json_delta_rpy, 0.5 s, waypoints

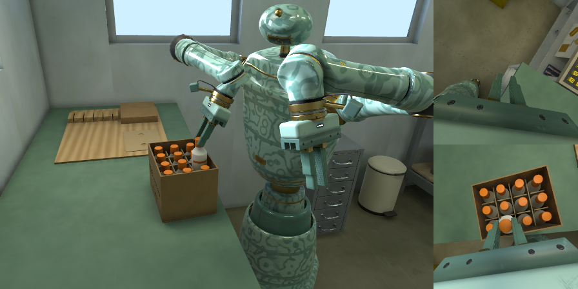R 467 67 212, 44 -10 -89, -24 -97 0, 25. L 457 487 294, -1 35 -94, 100 0 -1, 16. Base. Camera 919 825 617, -51 -75 -43, -84 55 4

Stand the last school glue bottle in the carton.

{"right": {"position": {"x": -0.9, "y": -0.1, "z": -63.5}, "rotation": {"roll": 0.0, "pitch": 0.1, "yaw": 0.0}, "grip": 0.14}, "left": {"position": {"x": -0.1, "y": 0.0, "z": 0.1}}}
